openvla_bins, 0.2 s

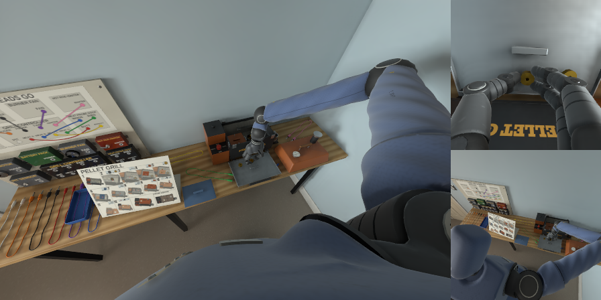R 178 65 1010, 0 62 78, -95 24 -18, 16, tips 0 -20 176, 15 18 177, -15 19 177. Base. Head -14 52. Camera 853, 0 -62 -79

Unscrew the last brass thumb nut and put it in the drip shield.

128 128 128 128 128 128 33 128 124 129 128 131 128 128 131 129 128 128 128 128 128
